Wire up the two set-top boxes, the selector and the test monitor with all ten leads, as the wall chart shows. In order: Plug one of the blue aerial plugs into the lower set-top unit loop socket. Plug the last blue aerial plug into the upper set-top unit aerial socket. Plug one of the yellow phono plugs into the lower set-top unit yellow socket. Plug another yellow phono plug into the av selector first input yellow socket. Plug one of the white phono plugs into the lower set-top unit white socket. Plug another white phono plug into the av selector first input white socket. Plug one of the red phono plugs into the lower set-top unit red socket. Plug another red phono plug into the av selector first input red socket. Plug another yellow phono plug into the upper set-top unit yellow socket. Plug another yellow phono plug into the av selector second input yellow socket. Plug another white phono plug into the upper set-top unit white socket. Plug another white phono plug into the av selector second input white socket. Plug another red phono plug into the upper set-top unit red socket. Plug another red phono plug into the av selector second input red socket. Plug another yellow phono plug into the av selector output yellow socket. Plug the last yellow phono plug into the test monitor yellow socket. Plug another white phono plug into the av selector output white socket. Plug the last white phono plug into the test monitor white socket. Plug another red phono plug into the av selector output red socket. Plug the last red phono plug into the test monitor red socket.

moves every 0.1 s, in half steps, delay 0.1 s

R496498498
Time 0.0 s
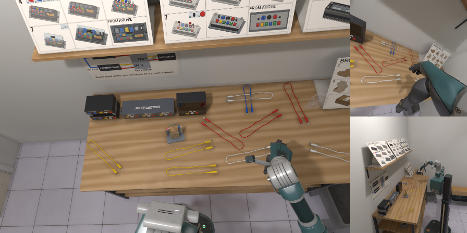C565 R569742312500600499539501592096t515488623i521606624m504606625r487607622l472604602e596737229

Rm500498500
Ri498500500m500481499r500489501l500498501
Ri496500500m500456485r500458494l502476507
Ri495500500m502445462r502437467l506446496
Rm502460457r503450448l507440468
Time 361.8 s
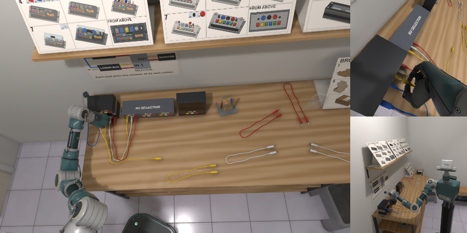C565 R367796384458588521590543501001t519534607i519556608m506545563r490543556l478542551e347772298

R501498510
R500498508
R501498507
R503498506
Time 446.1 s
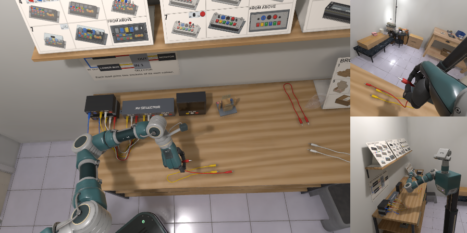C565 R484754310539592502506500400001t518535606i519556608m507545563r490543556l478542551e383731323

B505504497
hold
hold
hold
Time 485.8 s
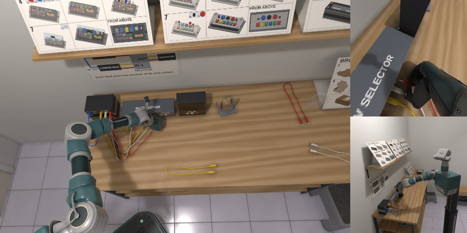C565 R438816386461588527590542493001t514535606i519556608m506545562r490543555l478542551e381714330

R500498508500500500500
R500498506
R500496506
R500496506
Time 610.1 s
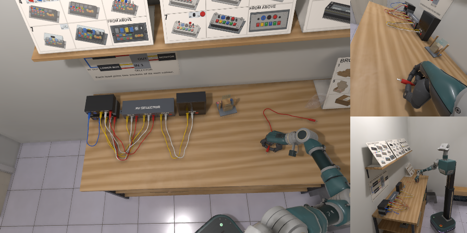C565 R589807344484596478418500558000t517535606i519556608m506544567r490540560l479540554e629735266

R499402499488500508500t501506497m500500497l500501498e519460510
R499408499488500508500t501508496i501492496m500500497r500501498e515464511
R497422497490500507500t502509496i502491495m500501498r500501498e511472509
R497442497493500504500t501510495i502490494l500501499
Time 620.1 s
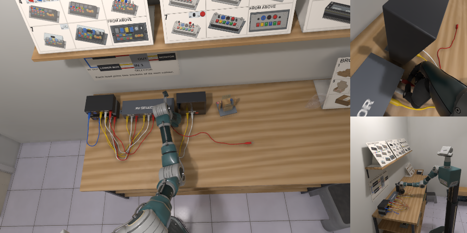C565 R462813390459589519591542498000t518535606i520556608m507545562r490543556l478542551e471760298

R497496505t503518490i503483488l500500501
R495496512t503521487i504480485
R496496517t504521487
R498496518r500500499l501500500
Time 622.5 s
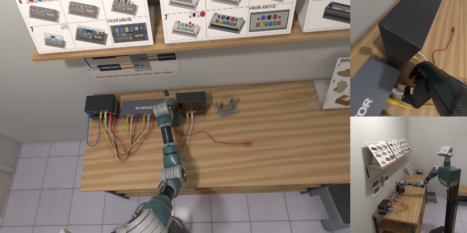C565 R464806387459589521591542499011t517529606i517566608m507544574r490540564l479539559e474763294

R506468441508500500500r500500502
R505474455507500502500
R501486475
hold
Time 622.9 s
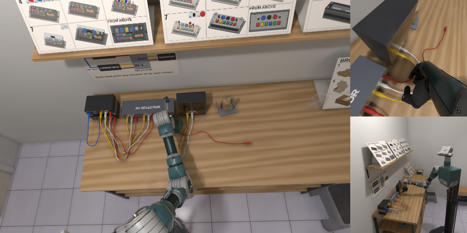C565 R465801377459587525591542501011t517529606i517566608m507544574r490540566l479539559e479767285

hold
hold
R518498490502510496500t500499500
R541500480500524492500
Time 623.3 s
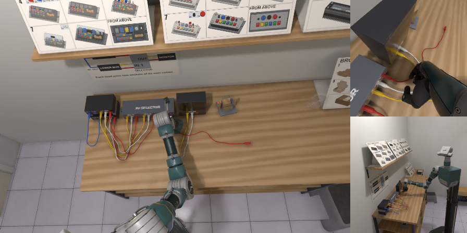C565 R466801377460588526591542499011t517529606i517566608m507544574r490540566l479539559e479767285

R565502471499538487500
R581504465498550486500
R590506462497554484500
R591504461495556483500
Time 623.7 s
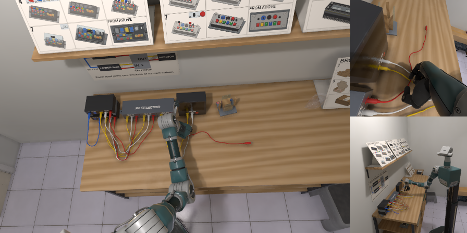C565 R483802371479591535589533468011t517528606i517566608m507544574r490540566l479539559e481769281

R591504461492556483500e512494505
R590504462492556485500e514490512
R591504464491556487500e512488519
R590504462489556488500e511484525
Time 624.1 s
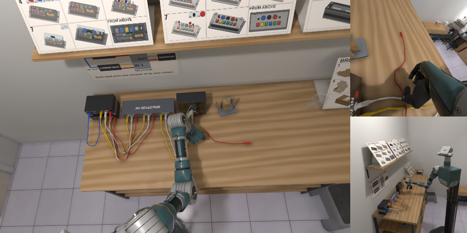C565 R504804363503594534571522433011t517528606i517566608m507544574r490540566l479539559e483767282

R590504462486556488500
R591502464485556489500e503476540
R590504465486554491500e490474549
R587504465486552494500e496466555
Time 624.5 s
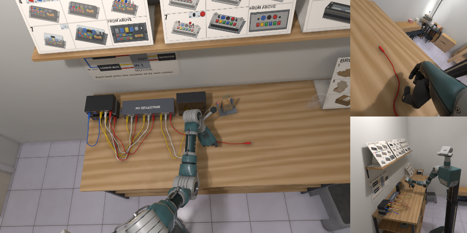C565 R524805355520596519539510408011t517528606i517566608m507544574r490540566l479539559e484763290

R577502469488548495500e504458558
R565500474489540497500e508452557
R548500479492530497500e510456547
R532500485493520498500e514464533
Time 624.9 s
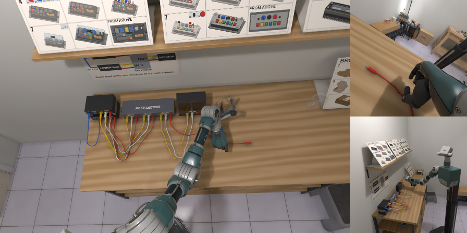C565 R539806349526597504510502400011t517528606i517566608m507544574r490540566l479539559e485755300

R515498489e512478519
hold
R499498496
hold
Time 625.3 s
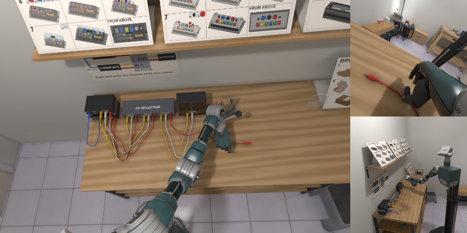C565 R541806348526597502506500400011t517528606i517566608m507544574r490540566l479539559e486753301

B499499500
B497493500
B492484500
B487474500
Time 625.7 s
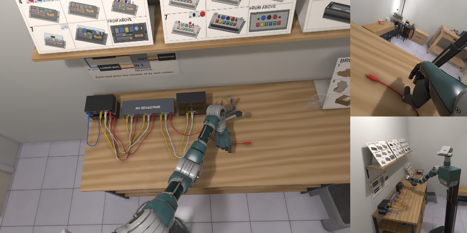C565 R543806349527596502506500400011t517528606i517566608m507544574r490540566l479539559e489753302

B484467499
B484467499
B487473499
B492483500
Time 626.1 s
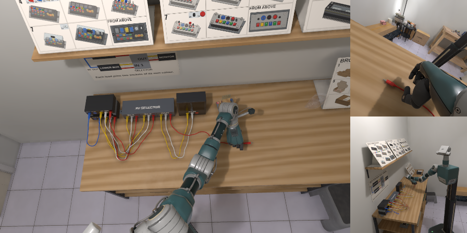C565 R559807352526597501506500400011t517528606i517566608m507544574r490540566l479539559e503753305

hold
hold
hold
hold
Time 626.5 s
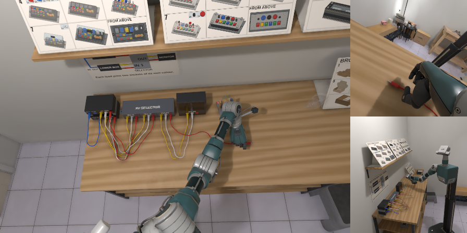C565 R559806352526596502506500400011t517528606i517566608m507544574r490540566l479539559e504753305

hold
hold
hold
hold
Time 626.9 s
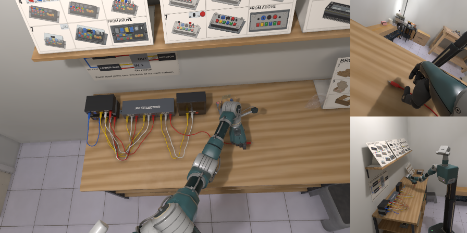C565 R560806353526597502506500400011t517528606i517566608m507544574r490540566l479539559e505753306

hold
hold
R509510498
R517522498
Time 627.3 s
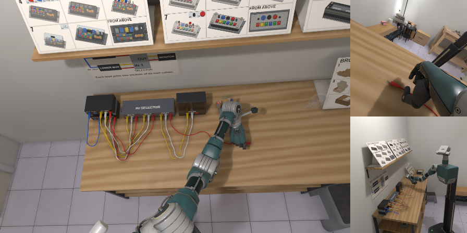C565 R560807353526596502506500400011t517528606i517566608m507544574r490540566l479539559e505752306

R524532500500502500500
R524538500
R520534498
R512526495501500501500
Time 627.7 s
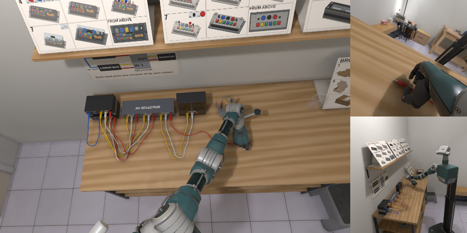C565 R566816354526597501505500400011t517528606i517566608m507544574r490540566l479539559e510743312

R503514492
R499504490
hold
hold
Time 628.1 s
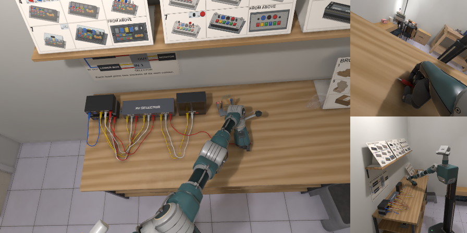C565 R567818354526597501505500400011t517528606i517566608m507544574r490540566l479539559e513737315

hold
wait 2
R496496490e505486506
R496498490e508480509
R495500488
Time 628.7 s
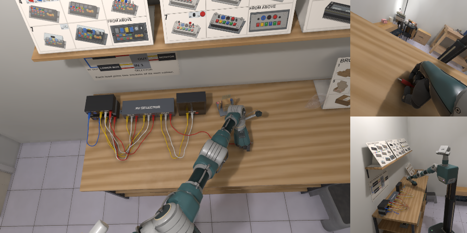C565 R567819354526597501505500400011t517528606i517566608m507544574r490540566l479539559e514735316

hold
Re497510494
hold
hold
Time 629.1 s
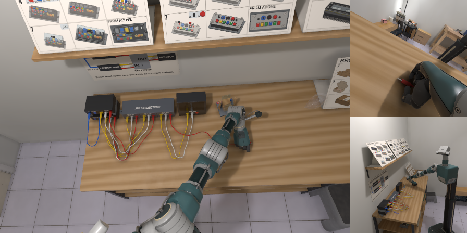C565 R566819353526597501505500400011t517528606i517566608m507544574r490540566l479539559e513737315

R496496490
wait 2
R496494493e500504497
R495492491
R495492491
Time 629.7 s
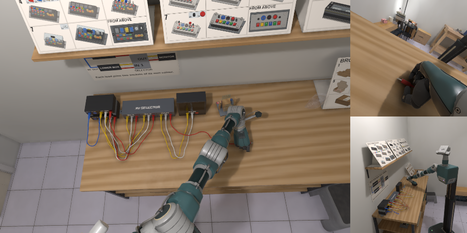C565 R566819353526597501505500400011t517528606i517566608m507544574r490540566l479539559e512739314

R498492491
R499490493
hold
R496494493
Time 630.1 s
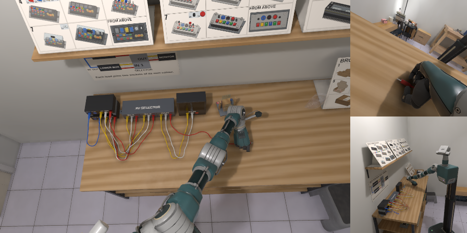C565 R566818353526597501505500400011t517528606i517566608m507544574r490540566l479539559e512741313

hold
hold
hold
hold
R496478493
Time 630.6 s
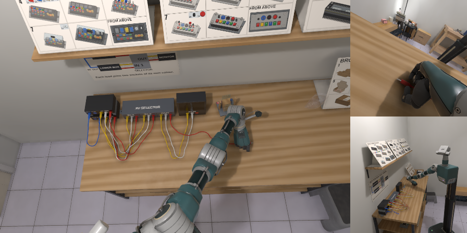C565 R566818353526597501505500400011t517528606i517566608m507544574r490540566l479539559e512741313

R492460494
R481454493
R472454496
R472464496500502500500
